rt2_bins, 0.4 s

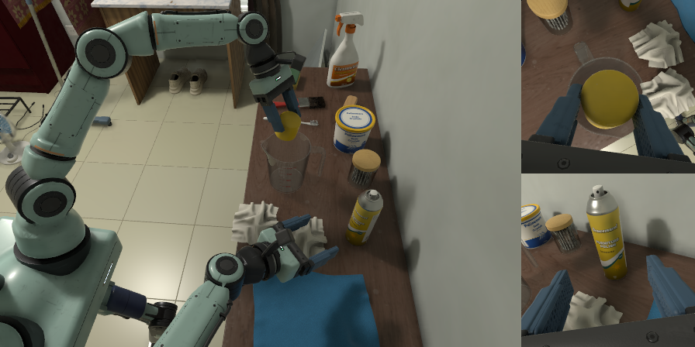R 536 143 150, 75 58 -31, 61 -79 0, 80. L 459 416 225, 38 -28 -88, -60 -80 0, 55. Camera 464 -199 768, -8 63 -77, 100 9 -3

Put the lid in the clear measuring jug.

0 128 128 128 128 128 128 39 129 127 110 137 140 128 131
